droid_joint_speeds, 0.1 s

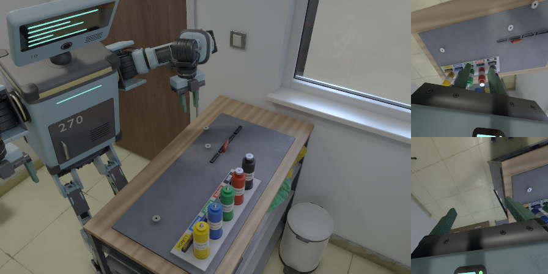R joints 125 68 -80 117 -73 108 -137, 375 -333 358, 9 1 -100, -17 99 0, 110. L joints 124 56 -81 113 107 -105 51, 404 267 358, 8 -1 -100, 17 99 0, 39. Torso joints 491. Base. Camera 1140 -375 1025, -55 54 -64, 70 72 0

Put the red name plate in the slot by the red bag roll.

[0.01, 0.01, 0.01, 0.02, 0.01, 0.00, 0.01, 0.00, 0.01, 0.01, 0.00, 0.02, 0.01, 0.00, 0.01, 0.65, 0.000, -0.009, 0.013, 0.16]
